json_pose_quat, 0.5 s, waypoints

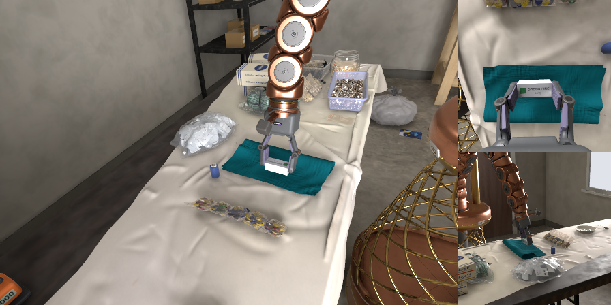R 504 231 41, 1 21 -98, 100 -5 0, 60. Camera 327 738 457, 43 -70 -57, -88 -46 -10
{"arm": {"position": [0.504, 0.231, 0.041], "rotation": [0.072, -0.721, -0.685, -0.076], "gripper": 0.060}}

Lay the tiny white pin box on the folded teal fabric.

{"arm": {"position": [0.503, 0.231, 0.022], "rotation": [0.071, -0.719, -0.688, -0.076], "gripper": 0.074}}
